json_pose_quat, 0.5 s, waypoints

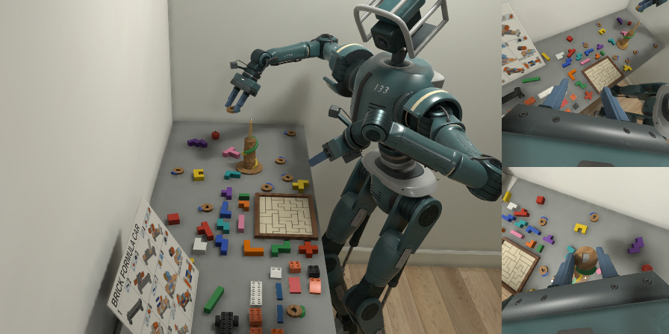R 377 -465 237, 60 14 -79, 22 -97 0, 40. L 419 235 395, 24 -66 -71, -94 -34 0, 62. Base. Camera 1164 1367 1135, -37 -78 -50, -91 41 3
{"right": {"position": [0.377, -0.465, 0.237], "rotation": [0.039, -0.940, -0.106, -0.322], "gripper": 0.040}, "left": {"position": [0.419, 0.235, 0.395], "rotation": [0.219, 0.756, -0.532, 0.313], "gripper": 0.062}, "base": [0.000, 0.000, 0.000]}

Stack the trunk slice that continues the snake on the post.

{"right": {"position": [0.344, -0.450, 0.241], "rotation": [0.136, -0.864, -0.385, -0.296], "gripper": 0.031}, "left": {"position": [0.418, 0.235, 0.394]}}
